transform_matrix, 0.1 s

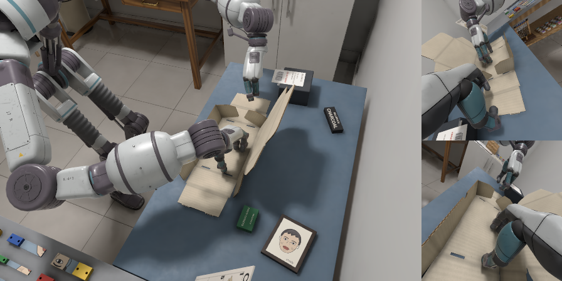R 722 -144 23, 8 0 -100, 15 99 1, 75, tips 21 10 153, 30 106 155, 6 105 154. L 699 135 53, 7 -1 -100, -27 96 -2, 30, tips 24 -23 135, 24 -92 136, 8 -54 93. Base. Camera 973 -712 881, -31 55 -78, 91 40 -8
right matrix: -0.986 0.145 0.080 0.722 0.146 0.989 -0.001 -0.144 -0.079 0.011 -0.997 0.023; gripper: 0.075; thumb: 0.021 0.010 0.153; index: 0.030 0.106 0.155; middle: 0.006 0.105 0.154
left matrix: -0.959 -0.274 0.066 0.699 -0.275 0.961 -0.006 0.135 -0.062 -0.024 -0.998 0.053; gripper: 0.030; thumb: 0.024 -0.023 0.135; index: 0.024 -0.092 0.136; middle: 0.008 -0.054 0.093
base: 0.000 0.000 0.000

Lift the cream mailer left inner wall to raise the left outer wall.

right matrix: -0.984 0.159 0.078 0.722 0.159 0.987 0.000 -0.146 -0.077 0.012 -0.997 -0.003; gripper: 0.060; thumb: 0.028 0.017 0.154; index: 0.028 0.102 0.155
left matrix: -0.977 -0.207 0.052 0.700 -0.209 0.977 -0.044 0.140 -0.041 -0.054 -0.998 0.046; gripper: 0.025; thumb: 0.024 -0.029 0.133; index: 0.024 -0.091 0.138; middle: 0.009 -0.054 0.092
